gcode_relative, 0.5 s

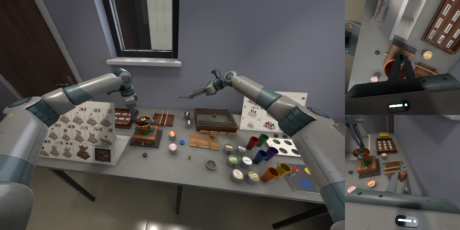R 854 -51 270, 32 75 -57, 92 -39 0, 27. L 673 307 185, 0 0 -100, 84 54 0, 13. Base. Camera 144 10 644, 78 8 -62, 10 -100 0

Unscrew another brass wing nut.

T1 G91 G1 X0.0 Y0.0 Z0.0 A0.0 B0.0 C0.0 S0.2
T2 G91 G1 X0.0 Y0.0 Z0.0 A0.0 B0.0 C0.0 S38.0
